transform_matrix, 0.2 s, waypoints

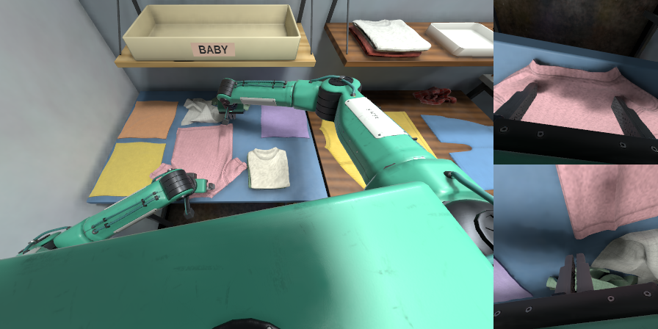R 745 -58 50, 35 -7 -93, 18 98 -1, 4. L 410 135 17, 35 -6 -94, 18 98 0, 110. Base. Camera 121 -12 645, 49 -9 -87, -18 -98 0
right matrix: -0.917 0.184 0.355 0.745 0.170 0.983 -0.072 -0.058 -0.362 -0.005 -0.932 0.050; gripper: 0.004
left matrix: -0.920 0.181 0.348 0.410 0.170 0.983 -0.064 0.135 -0.354 0.000 -0.935 0.017; gripper: 0.110
base: 0.000 0.000 0.000

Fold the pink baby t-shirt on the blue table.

right matrix: -0.925 0.184 0.333 0.733 0.171 0.983 -0.068 -0.050 -0.340 -0.006 -0.940 0.059; gripper: 0.007
left matrix: -0.922 0.181 0.343 0.409 0.169 0.983 -0.064 0.135 -0.349 -0.001 -0.937 0.014
